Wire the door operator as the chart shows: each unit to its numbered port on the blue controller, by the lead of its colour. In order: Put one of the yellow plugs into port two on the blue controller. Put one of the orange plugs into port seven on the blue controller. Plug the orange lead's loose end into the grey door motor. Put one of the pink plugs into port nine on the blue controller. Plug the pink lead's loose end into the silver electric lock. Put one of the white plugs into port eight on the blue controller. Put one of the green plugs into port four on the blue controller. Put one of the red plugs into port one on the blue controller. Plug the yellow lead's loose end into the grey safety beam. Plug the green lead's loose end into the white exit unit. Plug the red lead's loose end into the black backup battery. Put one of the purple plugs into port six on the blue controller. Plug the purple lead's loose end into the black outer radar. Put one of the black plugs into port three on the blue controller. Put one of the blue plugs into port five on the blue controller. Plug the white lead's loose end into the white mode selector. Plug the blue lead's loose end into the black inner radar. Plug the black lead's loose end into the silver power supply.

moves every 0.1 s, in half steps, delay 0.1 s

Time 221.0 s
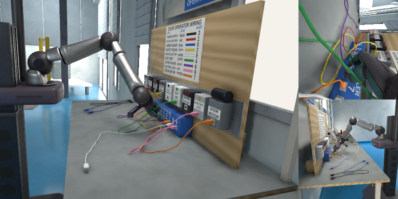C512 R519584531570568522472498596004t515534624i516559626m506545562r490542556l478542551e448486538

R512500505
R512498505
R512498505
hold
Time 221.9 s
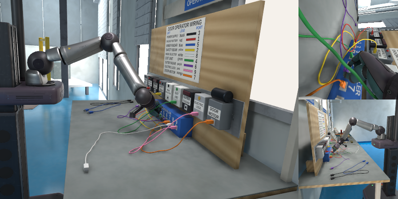C512 R521584532569569522473497596004t516534624i516559626m506545562r490542556l478542551e448487537

R516494500497496506500t503533485i507468484l501500501
R523494501497496506500t504536482i508464480
R523496501t504536482
R526496502
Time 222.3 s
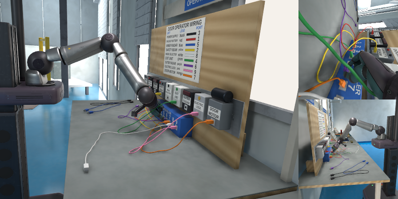C512 R522584532566572522471497596002t516535624i516559626m506545563r490543557l478542551e448488537

R529496502l500500499
hold
hold
hold
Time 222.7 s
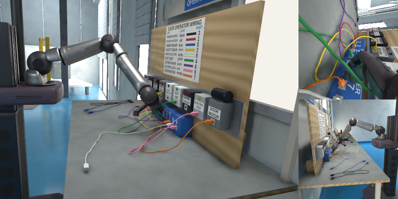C512 R524584532566572522471497596002t517536624i516560626m506545563r490543556l478542551e449489537

hold
R504498498
R492498498
R489498497
hold
Rt505536482m500501499r500500499
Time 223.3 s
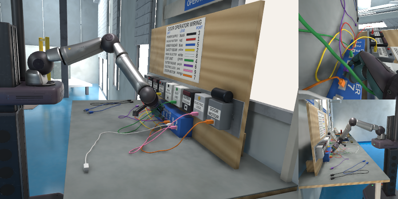C512 R523584532566571522471497596002t515535624i516559626m506545563r490543556l478542551e448488537

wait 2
Rt502519493i503480492
Rt499500500i500499500m500499501
Rt500498500i500502500
Rt500496500i499504500
